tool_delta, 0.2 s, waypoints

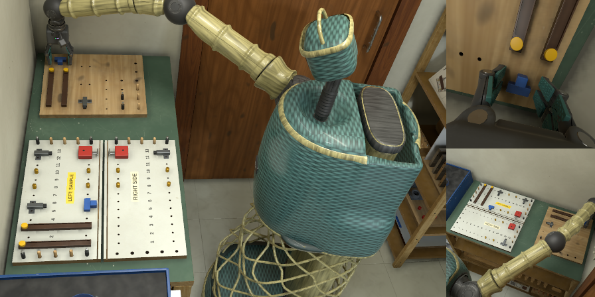R -460 1431 1773, 0 100 0, -99 0 -15, 66. Base. Camera 1472, 10 72 69, 99 -14 0

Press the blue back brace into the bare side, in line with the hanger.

R500500500500500500460 B500500500
